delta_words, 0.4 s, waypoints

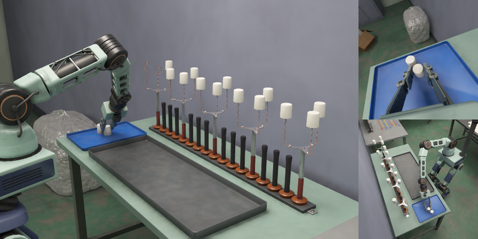R -339 650 1855, -34 71 62, 88 1 47, 32. Base. Camera 696, -1 32 95, 100 2 0

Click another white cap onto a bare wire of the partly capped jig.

R up 16 tipaway 0 close 32 B500500500
